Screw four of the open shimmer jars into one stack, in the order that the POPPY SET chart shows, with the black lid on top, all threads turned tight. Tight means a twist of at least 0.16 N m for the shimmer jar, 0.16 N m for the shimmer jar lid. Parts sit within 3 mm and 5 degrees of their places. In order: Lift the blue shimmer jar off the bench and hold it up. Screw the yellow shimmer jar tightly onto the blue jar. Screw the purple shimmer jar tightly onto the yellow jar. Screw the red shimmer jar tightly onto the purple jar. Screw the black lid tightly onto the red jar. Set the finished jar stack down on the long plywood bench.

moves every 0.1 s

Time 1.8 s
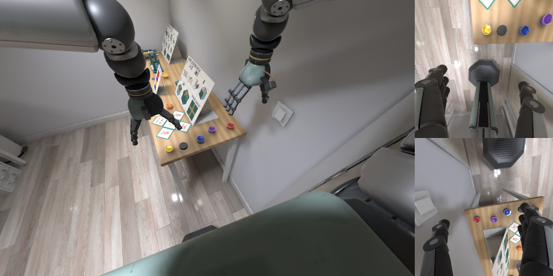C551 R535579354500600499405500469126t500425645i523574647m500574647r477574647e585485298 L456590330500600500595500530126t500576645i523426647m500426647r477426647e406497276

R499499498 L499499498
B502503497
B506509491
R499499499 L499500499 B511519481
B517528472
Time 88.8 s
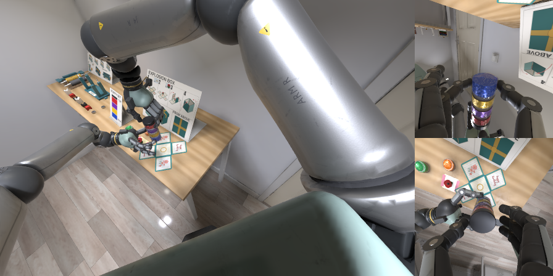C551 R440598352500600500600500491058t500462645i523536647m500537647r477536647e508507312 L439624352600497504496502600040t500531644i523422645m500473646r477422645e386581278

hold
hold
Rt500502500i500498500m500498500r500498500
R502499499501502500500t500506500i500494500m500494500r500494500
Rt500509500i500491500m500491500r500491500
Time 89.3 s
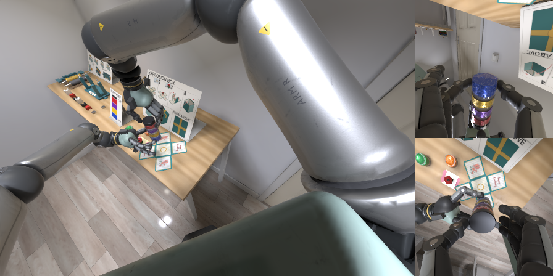C551 R440598352500600500600500495055t500463645i523534647m500535647r477534647e508506312 L439624352600497504496502600040t500531644i523422645m500473646r477422645e386581278

R502499498500505500500t500511500i500489500m500489500r500489500
R502499498499522501500t500503500i500499500m500498500r500499500
R502499499500541501500t500507498i500498499m500496498r500498499
R502500499500551500500t500512496i500497498m500492497r500497498
R502500498499553500500t500515495i500494498m500490497r500494498
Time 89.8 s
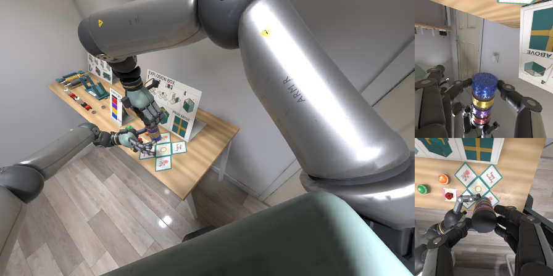C551 R440598352500600500584500446043t500470645i523526646m500531647r477526646e508510315 L439624352600497504496502600040t500531644i523422645m500473646r477422645e386581278

R501500498499553500500 Lm500550472
R502499498500554500500t500514496i500494499m500486497r500495499e495512504
R502499497500554500500r500496500e496506500
R501499498500553500500e496504498
R501499498500554500500e495502497
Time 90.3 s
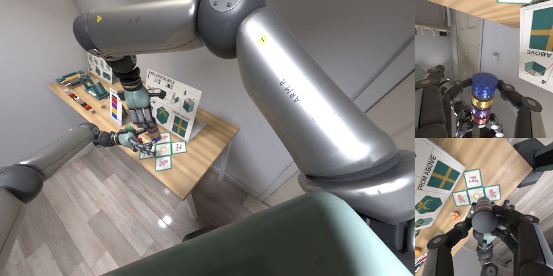C551 R440597351500600500500500400042t500471644i523523645m500531647r477520645e508514317 L439623352600497504496501600040t500531644i523422645m500473646r477422645e385581278

R501499498500555500500t500515496e496504499
R501499498500553501500e497503500
R502499499500553501500e497502499
R502499499499554500500e495502497
R502499498499554500500e495501497
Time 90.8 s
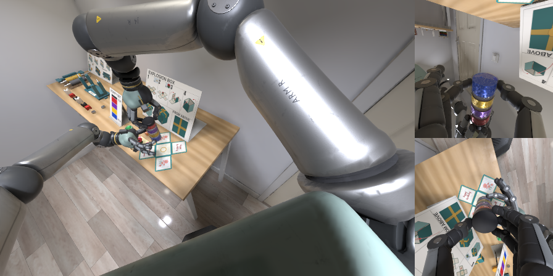C551 R440598352500600500415500448042t500472644i523523645m500531647r477520645e507514317 L439623352600497504496501600040t500531644i523422645m500473646r477422645e385581278

R501499498500553500500e496502498
R502499499500554500500e497504500
R502499499500553500500e498503499
R502499499500554500500e497503499
R502499499500554500500e496503498
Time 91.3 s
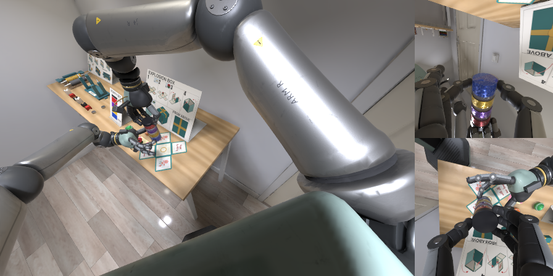C551 R440598352500600500410500543042t500472644i523523645m500531647r477520645e507514317 L439624352600496504496502600040t500531644i523422645m500473646r477422645e386581278

R502499499500553501500e498503500
R503499499500545501500t500511497i500497499e498504501
R503499499500536500500t500513497i500496499r500498499
R503499499500520500500t500514497m500485497r500497499
R502500499500507500500
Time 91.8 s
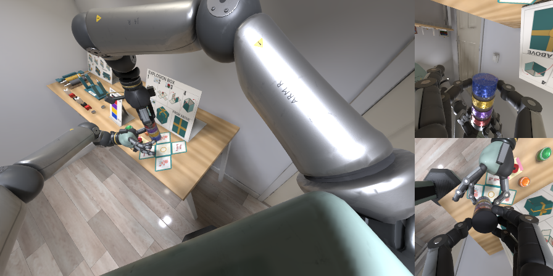C551 R440597352500600500460500592042t500472644i523522645m500531647r477520645e507515317 L439623352600496503497503600040t500531644i523422645m500473646r477422645e386580279

hold
R502499499500501500500
Lt500474491m500540482
Lt500491498m500515496
R502498499 Lt500501500m500500501
